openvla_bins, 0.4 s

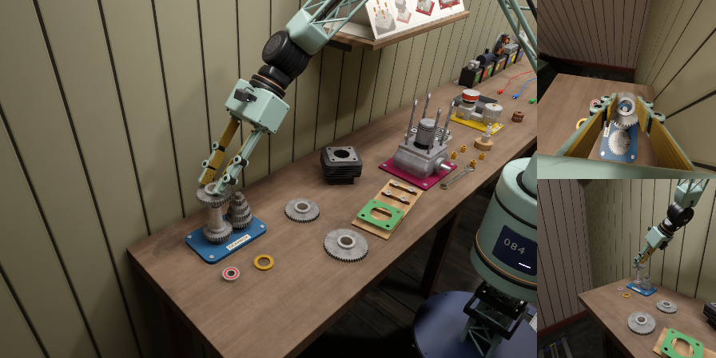R -127 4 984, -50 87 6, -68 -43 60, 45. Base. Camera 1680, 1 -82 -57

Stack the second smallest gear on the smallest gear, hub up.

127 140 135 128 128 128 51 128 128 128
